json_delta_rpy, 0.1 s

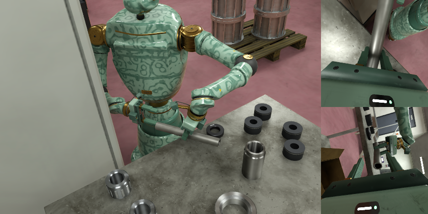R 430 147 37, 21 98 -1, 0 1 100, 64. L 507 299 38, -8 -33 -94, -98 19 1, 31. Camera 1300 509 838, -73 -28 -62, -28 95 -10

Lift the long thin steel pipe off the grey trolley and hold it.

{"left": {"position": {"x": -0.5, "y": -0.4, "z": 0.4}, "grip": 0.00}}
